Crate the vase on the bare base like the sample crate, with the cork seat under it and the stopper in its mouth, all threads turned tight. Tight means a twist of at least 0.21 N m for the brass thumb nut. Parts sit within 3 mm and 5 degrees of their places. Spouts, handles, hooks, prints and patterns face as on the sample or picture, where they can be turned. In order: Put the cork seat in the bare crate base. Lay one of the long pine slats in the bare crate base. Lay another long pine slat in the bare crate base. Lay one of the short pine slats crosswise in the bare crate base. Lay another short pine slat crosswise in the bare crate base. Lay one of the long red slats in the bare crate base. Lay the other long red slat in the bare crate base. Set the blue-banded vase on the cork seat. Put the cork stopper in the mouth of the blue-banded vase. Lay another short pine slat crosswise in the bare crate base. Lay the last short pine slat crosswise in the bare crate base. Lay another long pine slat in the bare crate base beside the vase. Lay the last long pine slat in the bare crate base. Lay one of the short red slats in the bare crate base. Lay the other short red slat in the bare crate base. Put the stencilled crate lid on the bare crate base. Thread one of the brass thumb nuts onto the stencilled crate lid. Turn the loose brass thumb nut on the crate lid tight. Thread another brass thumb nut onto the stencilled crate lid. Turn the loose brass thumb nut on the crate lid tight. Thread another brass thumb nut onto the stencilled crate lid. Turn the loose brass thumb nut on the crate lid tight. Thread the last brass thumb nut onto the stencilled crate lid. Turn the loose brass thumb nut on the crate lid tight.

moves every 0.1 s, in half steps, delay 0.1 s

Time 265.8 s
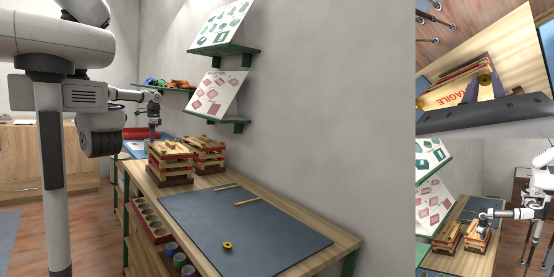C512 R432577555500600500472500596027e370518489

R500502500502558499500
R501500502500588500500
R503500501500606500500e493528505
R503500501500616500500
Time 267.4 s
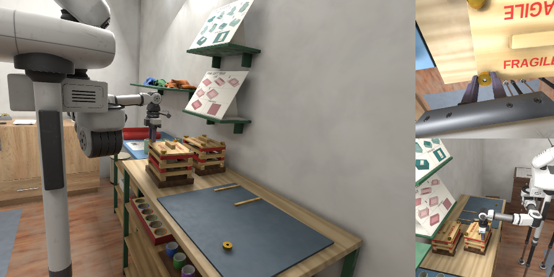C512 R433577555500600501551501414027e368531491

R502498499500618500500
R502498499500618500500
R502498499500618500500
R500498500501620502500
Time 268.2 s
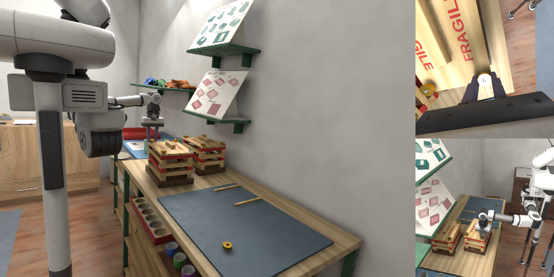C512 R433577555500600501408500461027e368534492

R500498500500616500500
R500498500500600500500
R501498502500578500500
R501498502501546502500
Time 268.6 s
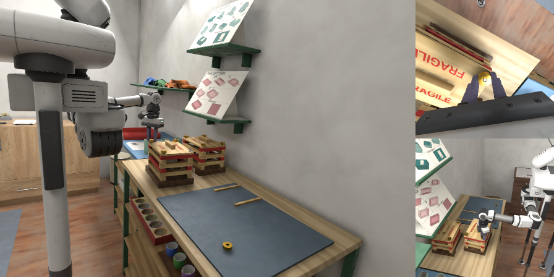C512 R432577555500600501411500545027e368535492

hold
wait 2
R500498500500498500510
hold
hold
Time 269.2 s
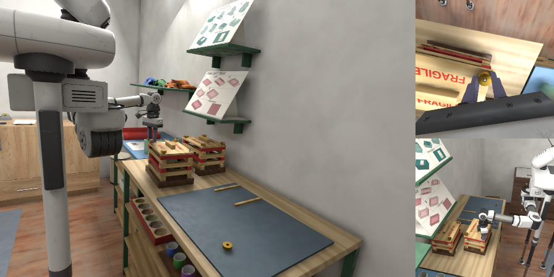C512 R432577555500600500417500556027e368536492

hold
hold
hold
R500500500500486500500
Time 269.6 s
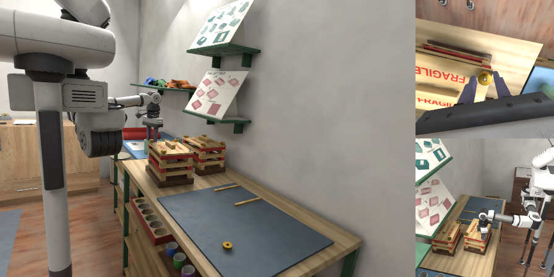C512 R432577555500600501417500556037e368535492

R500500500500460500500
R500500500500428500500
R500502500500402500500
R500500500500390500500
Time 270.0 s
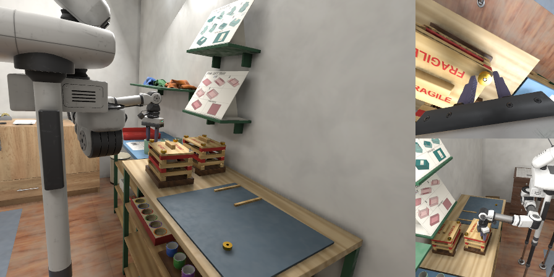C512 R433577555500600501403500523037e368535492

R500500500500386500500
R500500500500384500500
R500500500499382498500
R500500500499384498500
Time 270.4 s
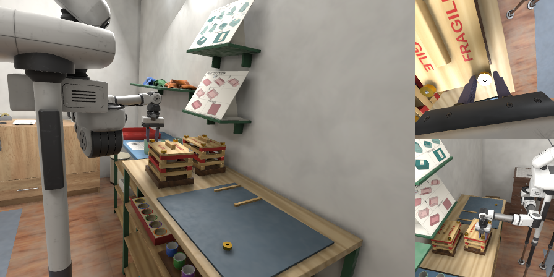C512 R433577555500600500423501436037e368532491

R500500500500384500500
R500500500500384500500
R500500500500384500500
R500500500500384500500
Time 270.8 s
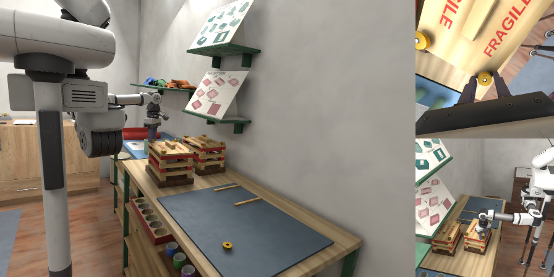C512 R433577555500600500485501401037e368529491

R500500500500384500500
R500502500500384500500
R500500500500384500500
R500500500500382500500
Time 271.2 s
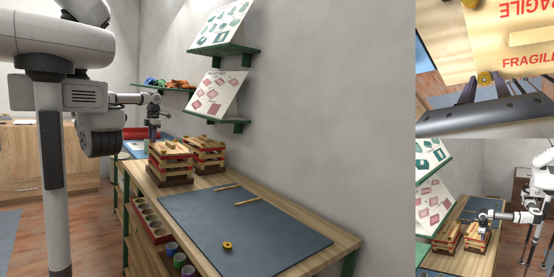C512 R433577555500600500563500422037e369526490

R500500500500382500500
R498500501500384500500
R500500500500384500500
R499500498500384500500
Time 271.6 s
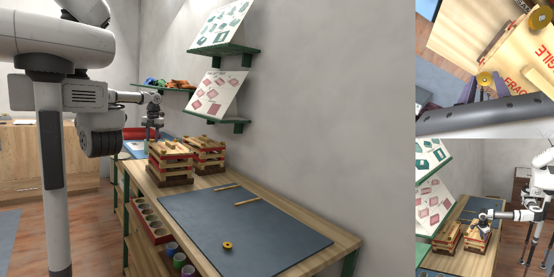C512 R432577555500600500600500505037e370520489

R500500500500384500500
R500500500500384500500
R500500500500384500500e504490498
R500500500500384500500e498506501
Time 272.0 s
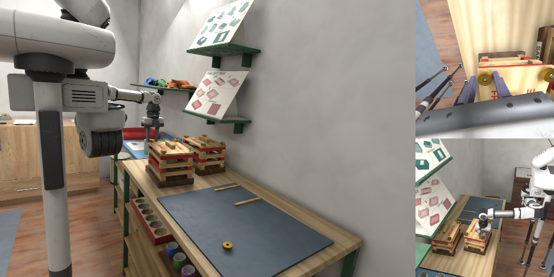C512 R433577555500600500563500577037e371516488

R500500500500384500500
R500500500500394500500
R500500500500412500500
R500500500500440500481
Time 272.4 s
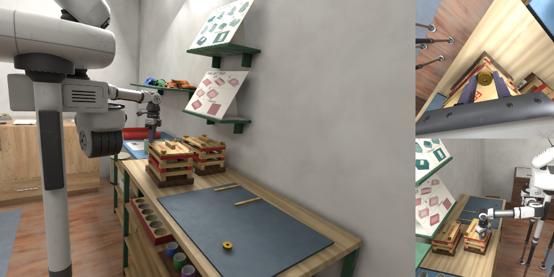C512 R433577555500600501494499600037e371513488

R500500500500470500500
hold
hold
hold
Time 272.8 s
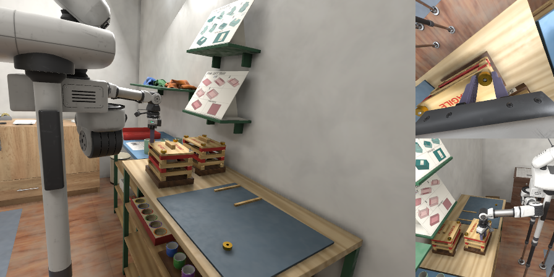C512 R433577555500600501481499598028e372512487

hold
R499500498498516501500
R499500498500542500500e493520505
R499500498500574500500
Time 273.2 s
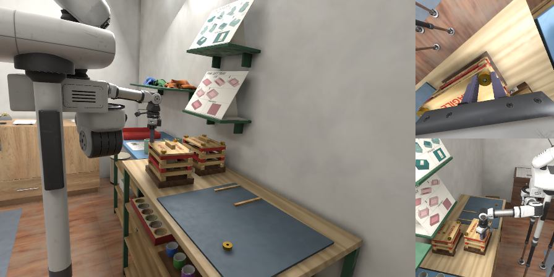C512 R433577555500600501488499599027e372513487

R500500500500598500500
R500500500500614500500
R502500499500618500500
R501500497500618500500
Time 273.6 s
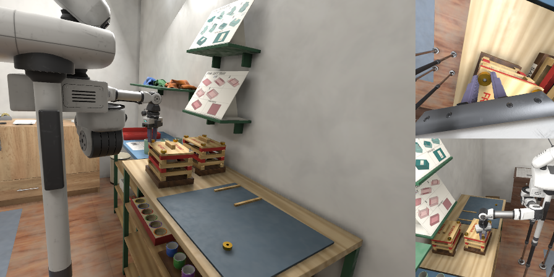C512 R432578555500600501556499583027e370518489

R499500498500618500500
R499500498500618500500
R499500498500618500500
R499500498500618500500
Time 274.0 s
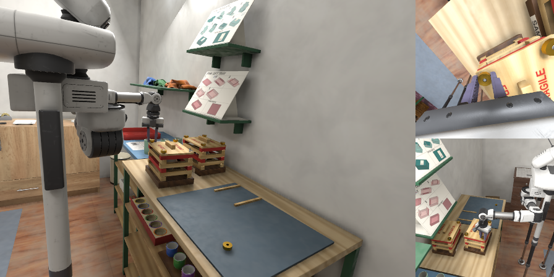C512 R433578555500600501599500514027e369523490

R501500497500618500500
R499500498500618500500
R499500498500618500500
R499500498500618500500
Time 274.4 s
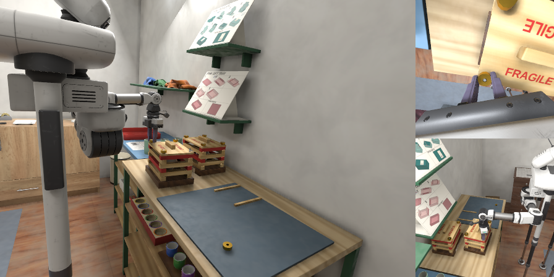C512 R433578555500600501576500435027e368526490

R499500498500618500500
R500500500500618500500
R500500500500618500500
R500500500500618500500
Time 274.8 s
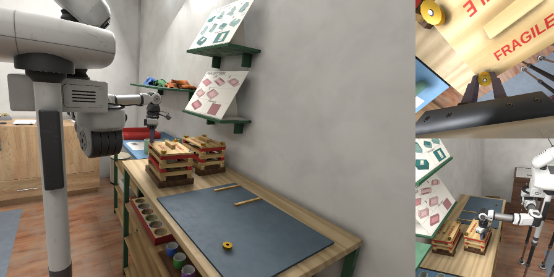C512 R433578555500600501491501400027e368531491

R500500500500618500500
R500500500500618500500
R500500500500618500500
R500500500500618500500
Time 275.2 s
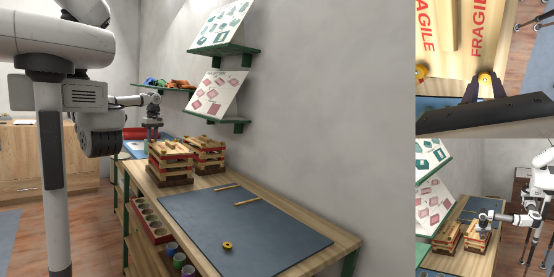C512 R433578555500600500427501432027e368533492

R500500500500618500500
R500500500500618500500
R500500500500618500500
R500500500500608500500
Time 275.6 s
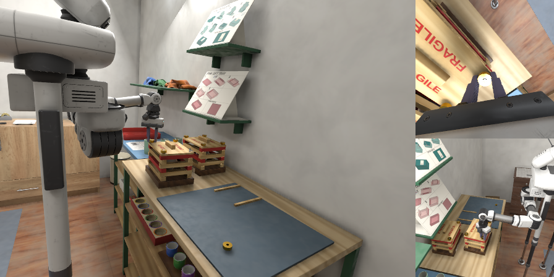C512 R432578555500600500400500510027e368535492

R500500500500590500500
R500500500500560500500e501510502
R500500500500528500500
R500500500500508500500
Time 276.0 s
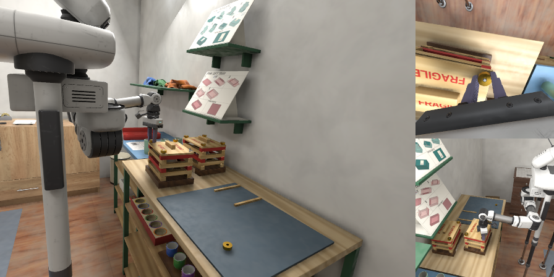C512 R432578555500600500421500561027e368537492

hold
hold
R500500500500500500510
hold
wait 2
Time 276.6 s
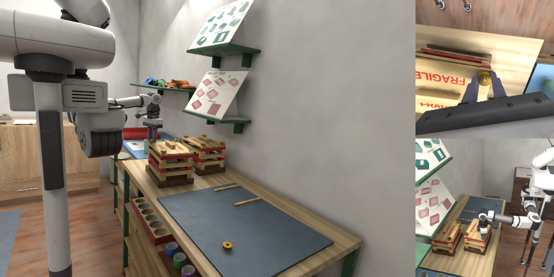C512 R432578555500600500421500562034e368537492

hold
hold
R500500500500486500500
R500500500500458500500
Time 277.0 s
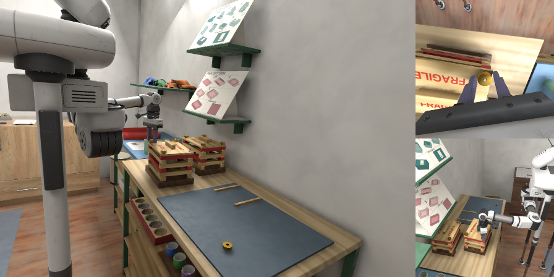C512 R432578555500600500419500559037e368537492

R500500500500428500500
R500500500500404500500
R500500500500390500500
R500500500500384500500
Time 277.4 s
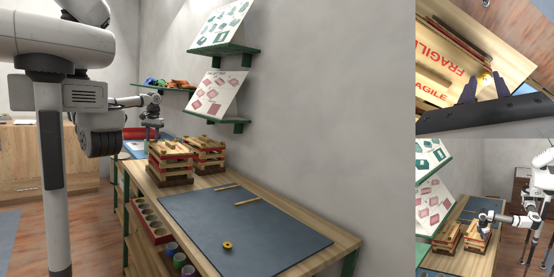C512 R432578555500600500400500500037e368535492

R500500500500384500500
R500500500500384500500
R500500500500384500500
R500500500500384500500
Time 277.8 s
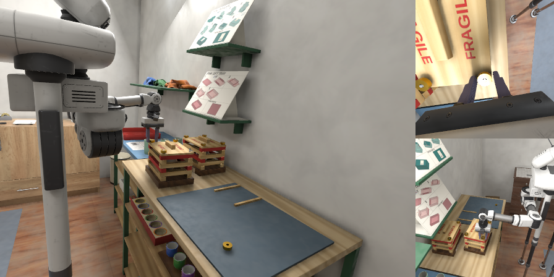C512 R432578555500600500425500434037e368533492

R500500500500384500500
R500500500500382500500e499494498
R500500500500382500500
R500500500500384500500
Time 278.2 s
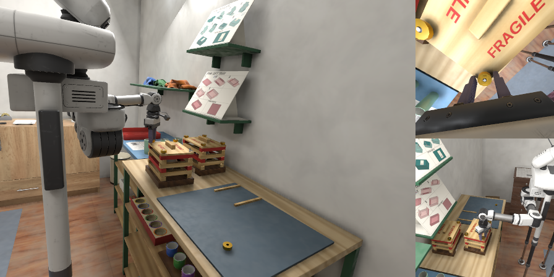C512 R433578555500600500499500400037e368531492

R500500500500384500500
R500500500500384500500
R500498500500384500500
R500500500500384500500
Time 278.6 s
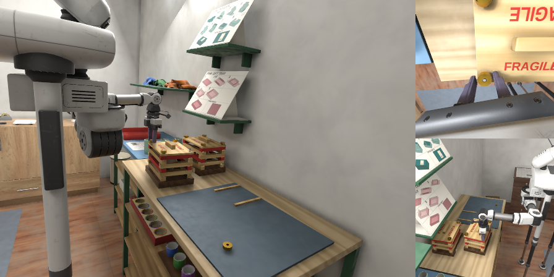C512 R433578555500600500573500432037e369528491

R500500500500384500500
R500500500500384500500
R500500500500384500500
R499500498500384500500
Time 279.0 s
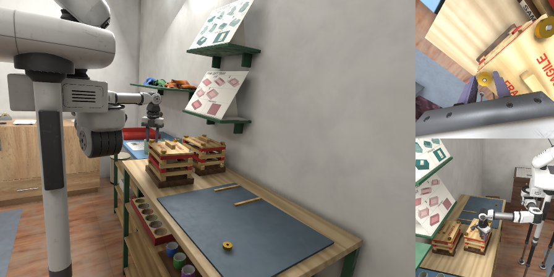C512 R433578555501600500600499508037e369524490

R500500500501384502500
R500500500500384500500
R500500500500384500500e505482498
R499500498500384500500
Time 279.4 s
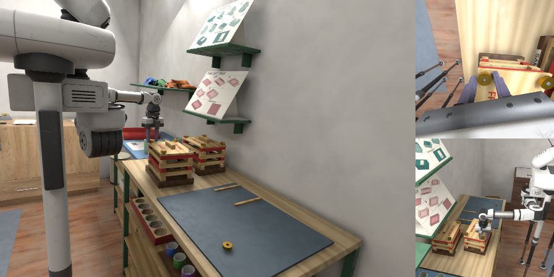C512 R433578555501600501561499579037e370519489

R500500500500394500500
R500500500500410500500
R500500500500438500481
R500500500500472500500
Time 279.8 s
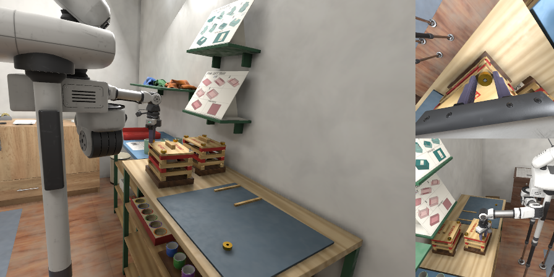C512 R433578555500600501495499600037e371515488

R500500500
hold
hold
hold
R502500499498514501500
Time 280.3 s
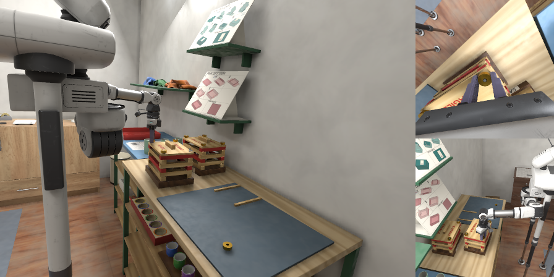C512 R432578555500600501488499599027e371514488

R502500499498542501500
R502500499500572500500
R502500499500598500500
R502500499500612500500
